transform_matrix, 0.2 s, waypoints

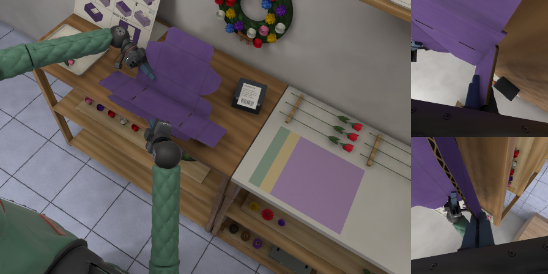R 639 33 933, 59 65 -47, -64 3 -77, 3. L 847 164 898, -23 -91 -35, 87 -3 -49, 3. Base. Camera 83 -366 1987, 49 17 -85, 47 -88 10
right matrix: 0.490 -0.640 0.592 0.639 -0.756 0.027 0.654 0.033 -0.434 -0.768 -0.471 0.933; gripper: 0.003
left matrix: -0.437 0.870 -0.231 0.847 0.414 -0.033 -0.910 0.164 -0.799 -0.493 -0.345 0.898; gripper: 0.003
base: 0.000 0.000 0.000

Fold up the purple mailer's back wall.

right matrix: 0.379 -0.789 0.484 0.660 -0.760 0.034 0.649 0.034 -0.529 -0.614 -0.587 0.938; gripper: 0.000
left matrix: -0.260 0.953 -0.155 0.841 0.401 -0.039 -0.915 0.164 -0.878 -0.300 -0.372 0.889; gripper: 0.000
base: -0.001 0.000 0.000
